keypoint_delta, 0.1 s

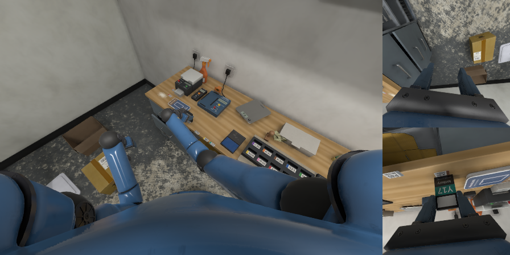R -21 694 543, 47 70 54, -76 0 65, 51. L -362 686 304, -12 95 28, -92 0 -39, 59. Base. Camera 765, 0 84 54, 100 0 0

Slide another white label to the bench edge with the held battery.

R500503499494502502504503493 L500500501 B500500500
